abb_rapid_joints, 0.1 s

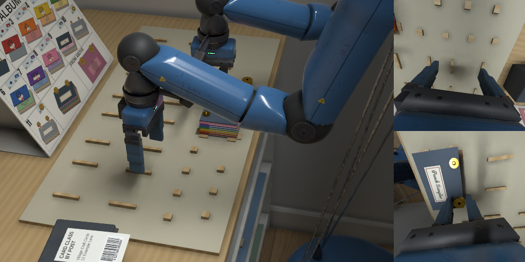R joints -25 6 105 0 -110 109, 430 -56 69, 0 0 -100, 100 10 0, 32. L joints 1 11 102 0 -113 -4, 494 226 93, 0 0 -100, 4 100 0, 94. Torso joints 730. Base. Camera 105 1167 918, 23 -76 -61, -96 -27 -2
T_ROB_R: MoveAbsJ [-24.5,5.9,104.5,0.0,-110.4,109.1], vmax, fine, tool0;
T_ROB_R: g_MoveTo 32.2;
T_ROB_L: MoveAbsJ [1.5,11.3,102.0,0.1,-113.2,-3.8], vmax, fine, tool0;
T_ROB_L: g_MoveTo 94.0;
Set_torso [729.6];
Set_base [0.0,0.0,0.0];

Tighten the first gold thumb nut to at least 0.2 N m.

T_ROB_R: MoveAbsJ [-24.4,5.9,104.6,0.0,-110.5,79.6], vmax, fine, tool0;
Set_base [0.0,0.1,0.0];
